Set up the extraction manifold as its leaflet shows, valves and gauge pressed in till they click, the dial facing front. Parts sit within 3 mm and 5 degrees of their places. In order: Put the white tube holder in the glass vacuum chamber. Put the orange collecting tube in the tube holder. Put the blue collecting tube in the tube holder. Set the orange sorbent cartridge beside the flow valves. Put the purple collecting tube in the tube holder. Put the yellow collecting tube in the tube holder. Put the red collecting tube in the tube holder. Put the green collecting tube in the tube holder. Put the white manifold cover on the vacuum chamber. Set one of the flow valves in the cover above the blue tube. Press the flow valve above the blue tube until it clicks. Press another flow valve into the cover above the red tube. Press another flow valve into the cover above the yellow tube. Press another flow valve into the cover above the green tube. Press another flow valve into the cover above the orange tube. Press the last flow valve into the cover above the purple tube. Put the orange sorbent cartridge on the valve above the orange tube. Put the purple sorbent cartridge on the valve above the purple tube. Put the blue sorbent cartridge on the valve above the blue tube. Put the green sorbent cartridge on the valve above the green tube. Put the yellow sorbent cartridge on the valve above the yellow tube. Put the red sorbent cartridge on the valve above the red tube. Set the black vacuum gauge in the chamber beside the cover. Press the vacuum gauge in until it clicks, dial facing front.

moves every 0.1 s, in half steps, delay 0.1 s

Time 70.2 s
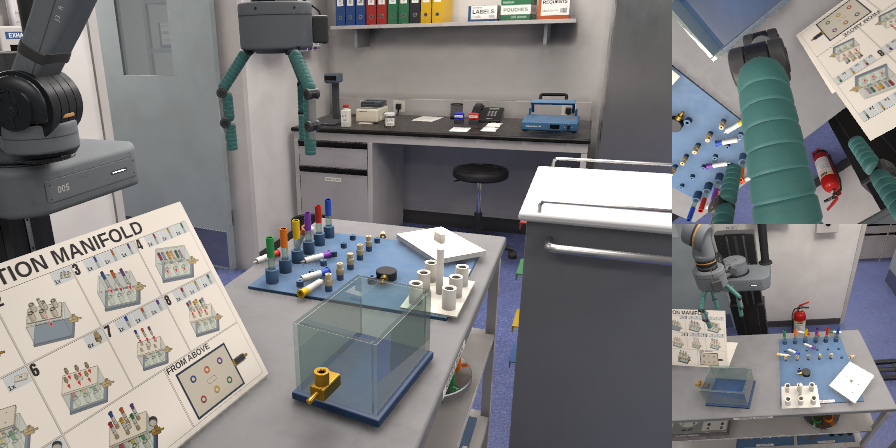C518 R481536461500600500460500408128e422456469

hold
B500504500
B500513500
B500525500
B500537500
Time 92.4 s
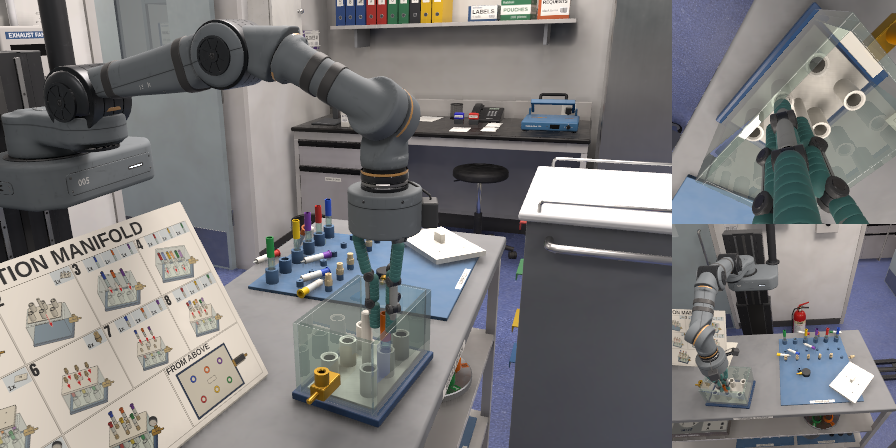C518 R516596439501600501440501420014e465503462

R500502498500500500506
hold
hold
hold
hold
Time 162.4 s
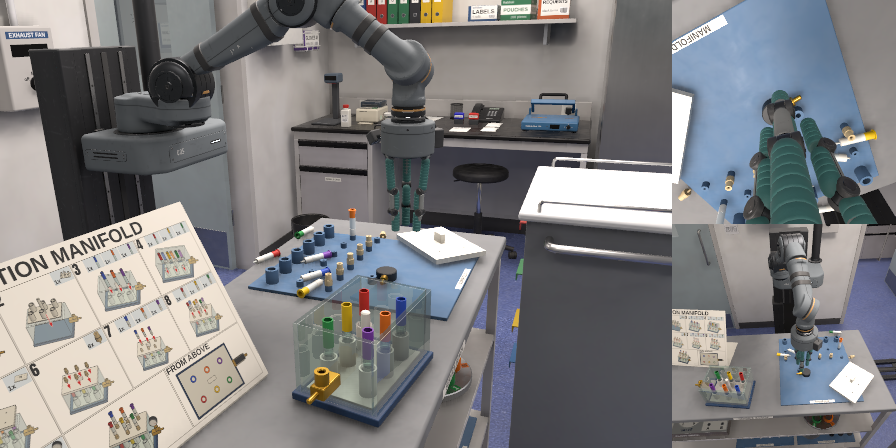C518 R533586522499600500489500401031e485483535

R541528586500476498500
R541528586500476500500
R543528586500476498500
R543528586500476498500
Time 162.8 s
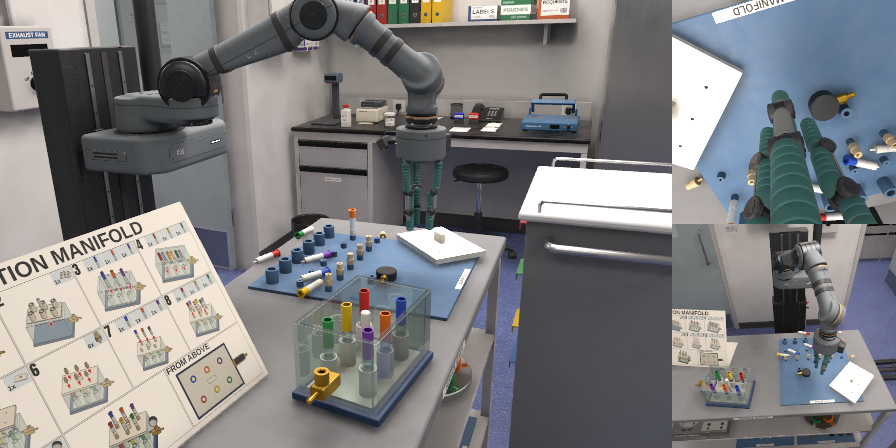C518 R544593544499600500510500400031e493489547

R541526586500476498500
R541528584500478498500
R541528584500480500500
R541528584500482500500
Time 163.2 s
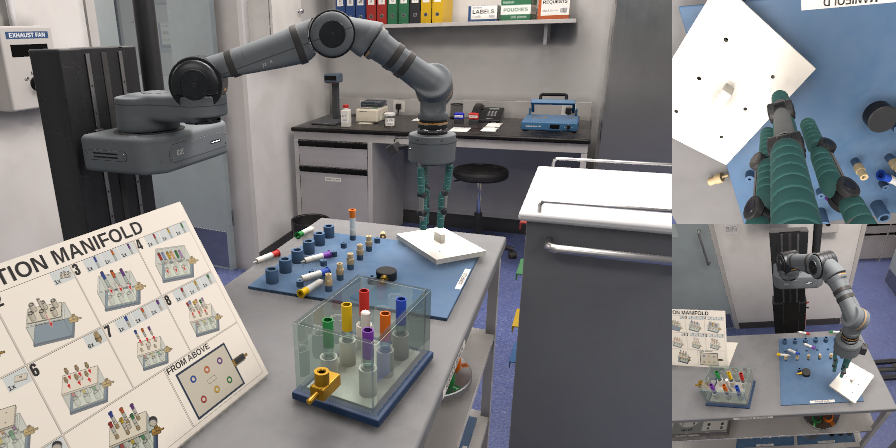C518 R552599560500600500525500403031e500497560

R535524572500486498500
R528518554500490498500
R516508528
hold
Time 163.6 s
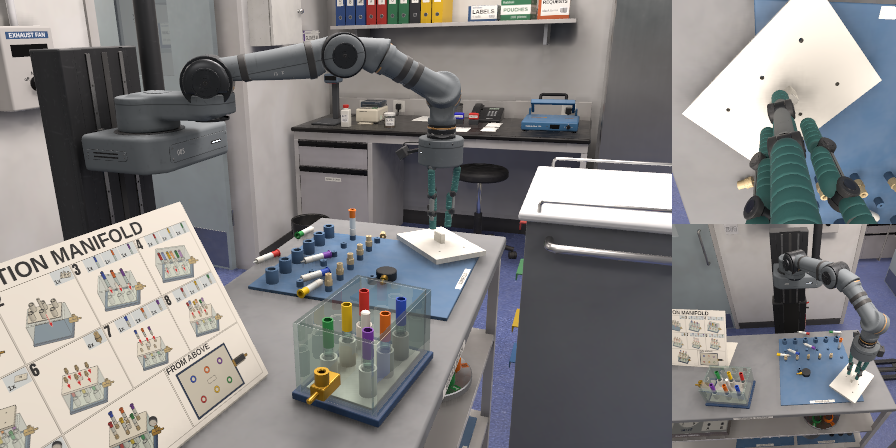C518 R560604577499600500536500407031e505508572

hold
R500500500
R500504502
R500518502
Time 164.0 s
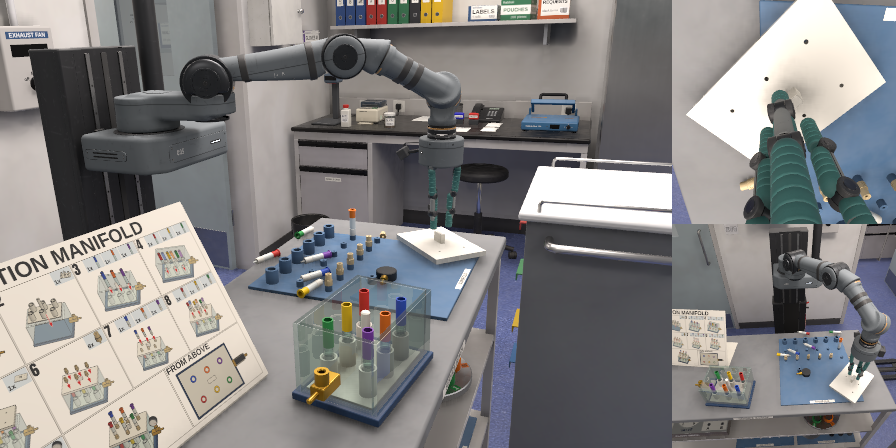C518 R560604577500600500536500407031e505509573

R500534500500500498500
R500540500
R498536498
R500520500
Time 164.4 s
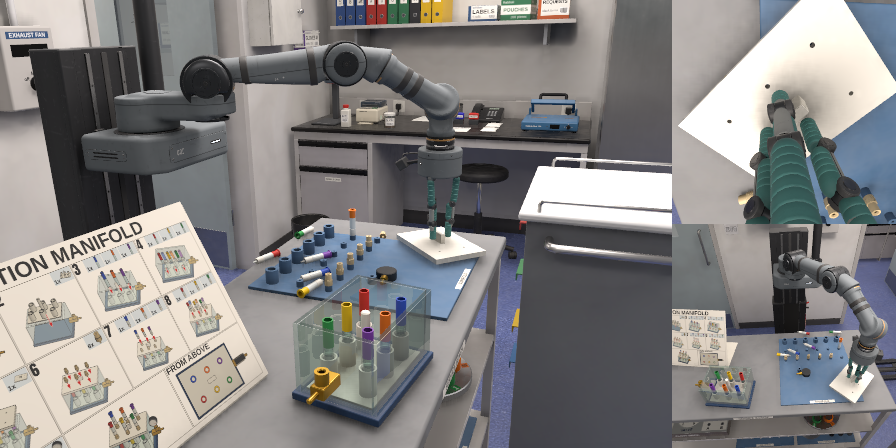C518 R559611577500600500536500407031e506512573

hold
hold
R500498500500500500478
hold
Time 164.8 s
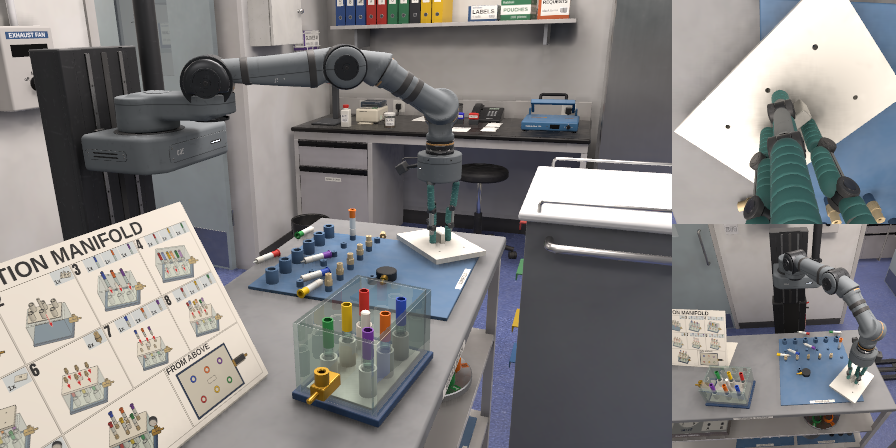C518 R559613577500600500536500407031e506514573

hold
R500502500
hold
hold
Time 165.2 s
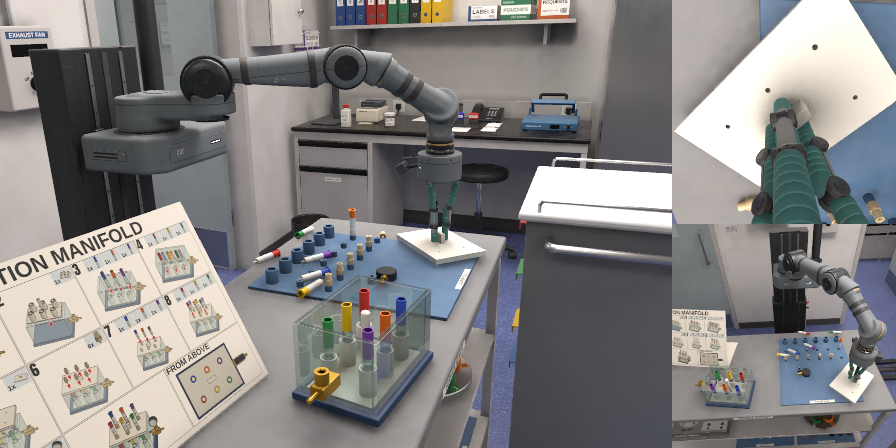C518 R560613577500600500536500407016e506514573

hold
hold
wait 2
R500472500
R500446500
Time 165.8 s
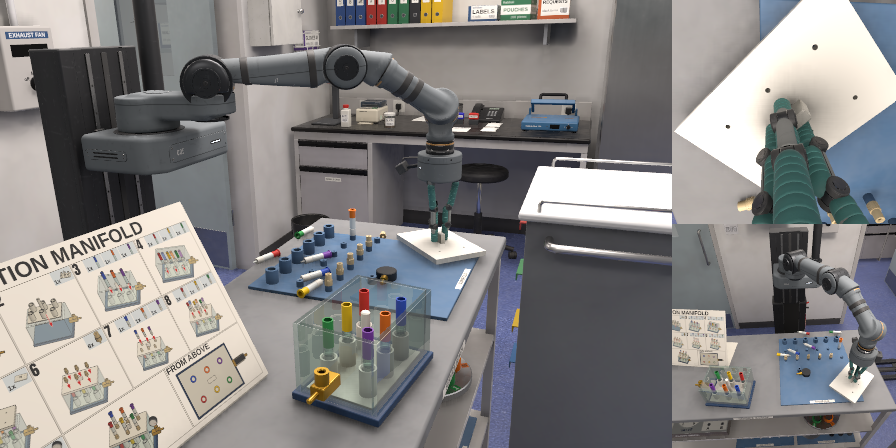C518 R560613577500600500536500407015e506514573

R502432500
R498440500
R500464500
R500488500
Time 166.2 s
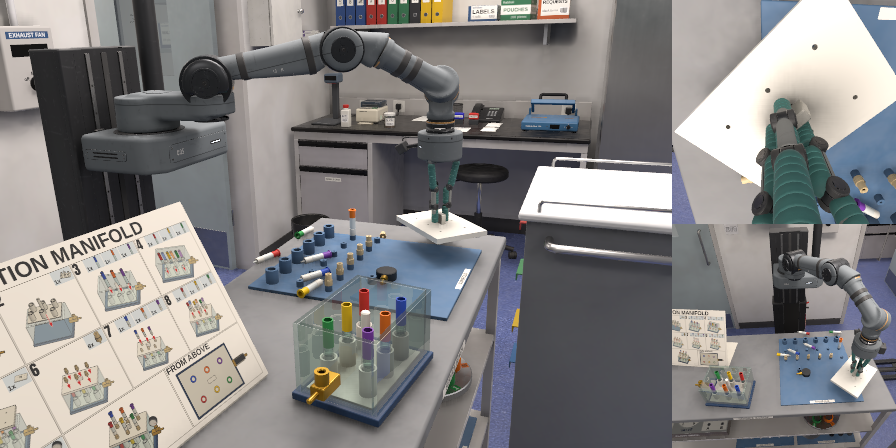C518 R559600577501600500536500407015e504505573

hold
R500498500
B500499500
B500491500
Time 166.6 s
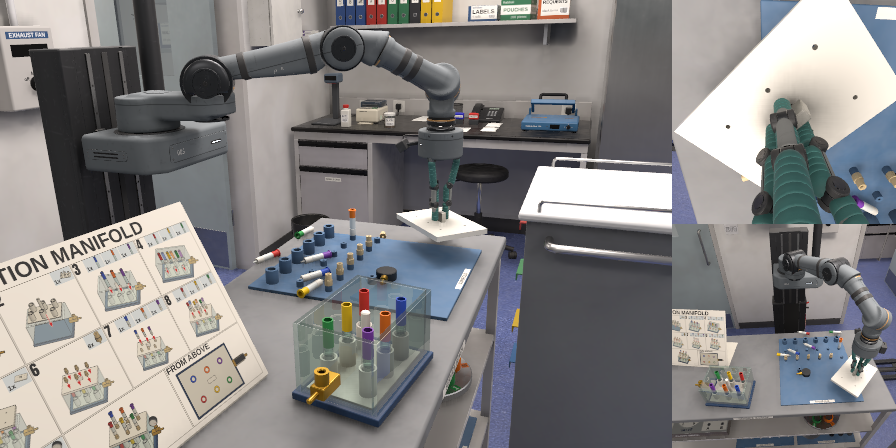C518 R560600577500600500536500407015e504504573

B501477500
B501462500
B500451499
B501445499
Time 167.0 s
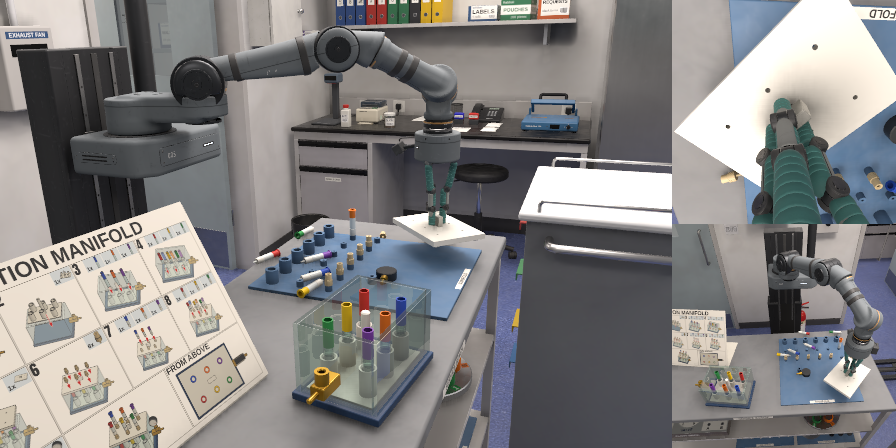C518 R556600570500600499536499407015e501504565

B501445500
B500452500
B501464500
B501479500
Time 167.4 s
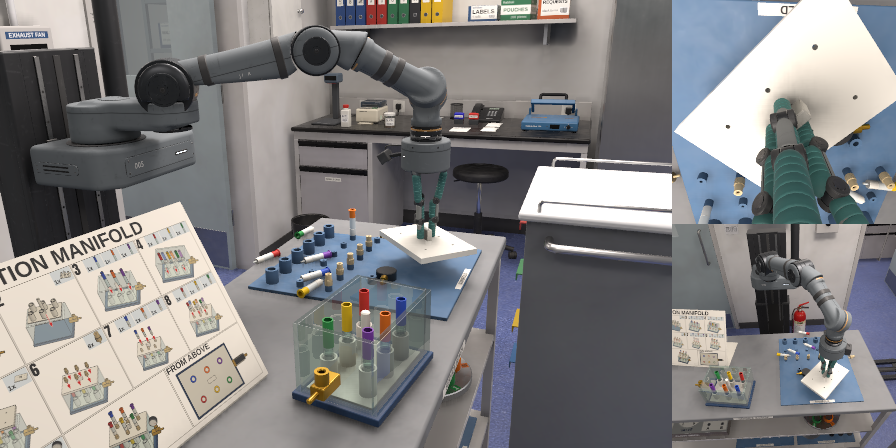C518 R546599545500600500535500406015e491504543

hold
hold
hold
hold
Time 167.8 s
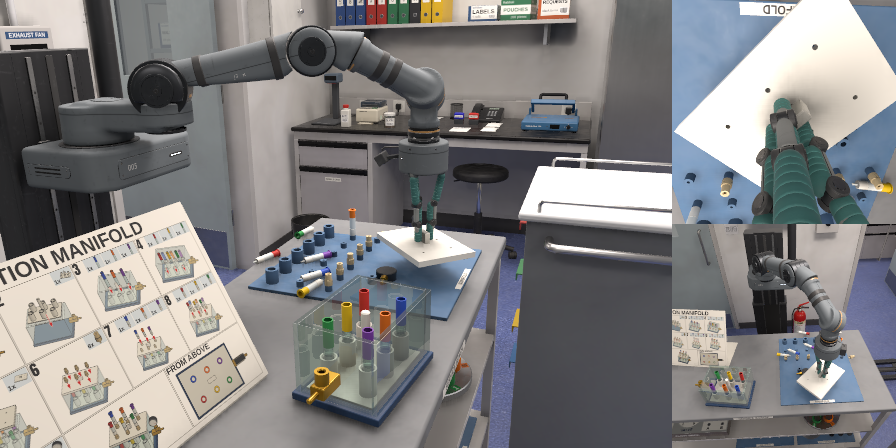C518 R545600543500600500536500407015e490504538

hold
hold
hold
hold
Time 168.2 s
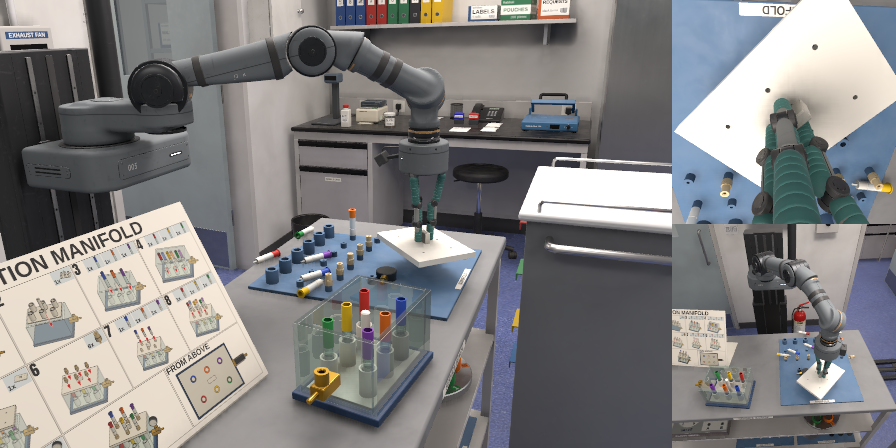C518 R545599542500600500535500406015e490504538

R496462494500504500500
R492428482500508500500
R478418458500516500500
R464430438500522500500
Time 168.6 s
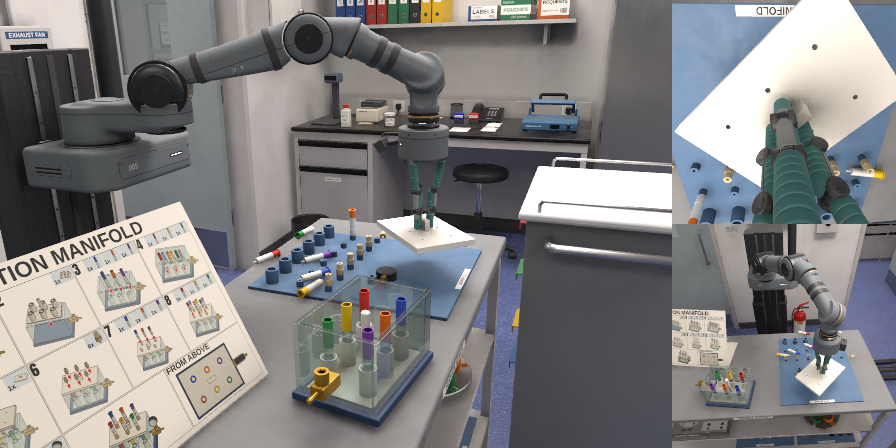C518 R544592541501600500533500406015e488499537

R457454418500526500500
R453476406500530502500
R449492402500532502500
R449496402500532502500
